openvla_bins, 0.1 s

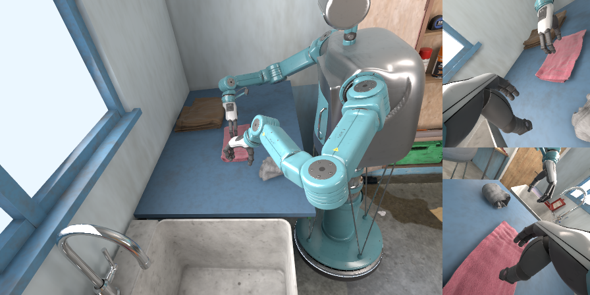R 67 -81 1250, 17 79 59, -10 61 -79, 66, tips 15 6 125, 21 87 126, 4 87 125. L 74 46 986, 10 75 65, 84 29 -46, 60, tips 15 -10 124, 21 -84 126, 4 -84 125. Base. Camera 1634, -17 -78 -61

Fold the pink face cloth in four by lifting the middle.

128 133 131 128 128 128 175 128 128 128 128 128 128 128 128 128 128 128 128 128 128 128 159 128 128 128 128 128 128 128 128 128 128 128 128
